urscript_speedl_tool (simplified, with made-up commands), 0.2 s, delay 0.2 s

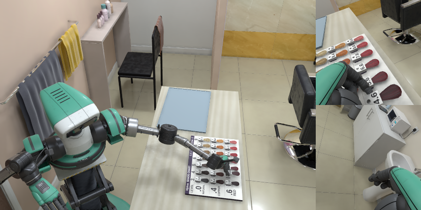R -408 1020 708, 1 100 0, 80 -1 -60, 96, tips 15 -12 123, 21 106 124, 4 106 125, -13 107 122, -28 104 102. L 350 1302 1108, 37 93 -6, -19 1 -98, 11, tips 16 -28 124, 16 -64 126, 7 -45 63, -10 -43 56, -22 -41 51. Base. Camera 2191, -1 61 79, 100 2 0

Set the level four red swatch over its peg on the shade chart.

right: speedl(in_tool([0.000, 0.000, 0.000, 0.00, 0.00, 0.00]), a=5)
right: rq_move(0)
right: set_thumb([0.000, 0.000, 0.000])
right: set_index([0.000, 0.000, 0.000])
right: set_middle([0.000, 0.000, 0.000])
right: set_ring([0.000, 0.000, 0.000])
right: set_little([0.000, 0.000, 0.000])
left: speedl(in_tool([-0.009, -0.001, 0.022, 0.00, 0.00, 0.00]), a=5)
left: rq_move(255)
left: set_thumb([0.000, 0.000, 0.000])
left: set_index([0.000, 0.000, 0.000])
left: set_middle([0.000, 0.000, 0.000])
left: set_ring([0.000, 0.000, 0.000])
left: set_little([0.000, 0.000, 0.000])
set_base([0.000, 0.000, 0.00])
